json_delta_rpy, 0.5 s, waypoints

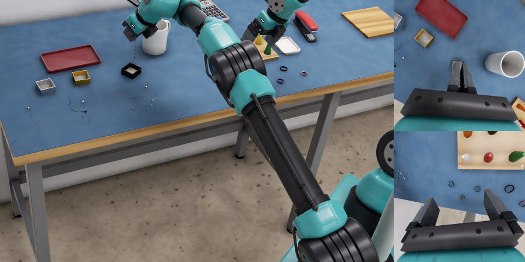R 570 -395 136, 34 14 -93, -32 -91 -26, 94. L 861 -141 150, 55 -3 -84, -5 -100 1, 4. Camera -116 1078 1162, 38 -65 -66, -81 -57 9

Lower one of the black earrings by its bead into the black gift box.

{"right": {"position": {"x": 0.0, "y": 0.1, "z": 0.0}}, "left": {"position": {"x": 2.2, "y": -3.7, "z": 0.0}, "rotation": {"roll": -0.1, "pitch": -0.1, "yaw": -0.1}, "grip": 0.01}}
